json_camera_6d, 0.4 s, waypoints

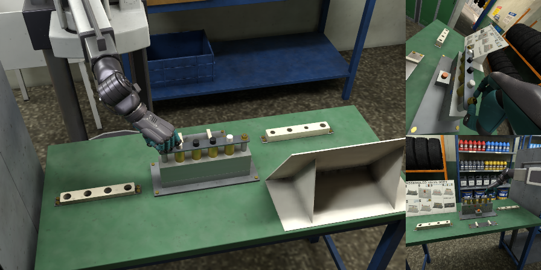R -114 41 1234, 1 75 67, 96 17 -21, 3, tips 18 32 104, 18 65 105, 7 35 82, -8 31 77, -17 31 68. Base. Camera 1014, -1 -74 -68
{"arm": {"position": [-0.114, 0.041, 1.234], "rotation": [0.272, -0.644, 0.715, 0.962, 0.172, -0.210], "gripper": 0.003, "thumb": [0.018, 0.032, 0.104], "index": [0.018, 0.065, 0.105], "middle": [0.007, 0.035, 0.082], "ring": [-0.008, 0.031, 0.077], "little": [-0.017, 0.031, 0.068]}, "base": [0.000, 0.000, 0.000]}

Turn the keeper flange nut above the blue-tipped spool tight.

{"arm": {"position": [-0.114, 0.041, 1.234], "rotation": [0.216, -0.654, 0.725, 0.976, 0.135, -0.169], "gripper": 0.000, "thumb": [0.018, 0.035, 0.104], "index": [0.019, 0.060, 0.104], "middle": [0.007, 0.036, 0.087], "ring": [-0.008, 0.031, 0.077], "little": [-0.017, 0.032, 0.070]}, "base": [0.000, 0.000, 0.000]}
